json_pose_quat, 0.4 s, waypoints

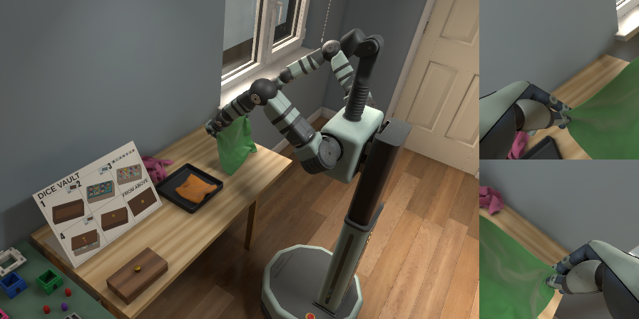R 580 -115 196, -3 36 -93, 100 6 -1, 0, tips 12 36 105, 19 42 105, 2 40 106, -10 38 102. L 587 112 196, -2 -34 -94, -100 7 -1, 0, tips 12 -40 104, 22 -43 106, 2 -39 105, -8 -36 47. Base. Camera -263 1276 1194, 41 -67 -62, -82 -57 8
{"right": {"position": [0.580, -0.115, 0.196], "rotation": [0.137, -0.674, -0.715, -0.124], "gripper": 0.000, "thumb": [0.012, 0.036, 0.105], "index": [0.019, 0.042, 0.105], "middle": [0.002, 0.040, 0.106], "ring": [-0.010, 0.038, 0.102]}, "left": {"position": [0.587, 0.112, 0.196], "rotation": [0.125, 0.672, -0.720, 0.122], "gripper": 0.000, "thumb": [0.012, -0.040, 0.104], "index": [0.022, -0.043, 0.106], "middle": [0.002, -0.039, 0.105], "ring": [-0.008, -0.036, 0.047]}, "base": [0.000, 0.000, 0.000]}

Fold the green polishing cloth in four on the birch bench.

{"right": {"position": [0.567, -0.101, 0.213], "thumb": [0.014, 0.052, 0.098], "index": [0.017, 0.033, 0.102], "middle": [0.004, 0.034, 0.103], "ring": [-0.010, 0.039, 0.102]}, "left": {"position": [0.575, 0.127, 0.213], "thumb": [0.014, -0.055, 0.099], "index": [0.017, -0.032, 0.102], "middle": [0.004, -0.033, 0.101], "ring": [-0.008, -0.035, 0.048]}}
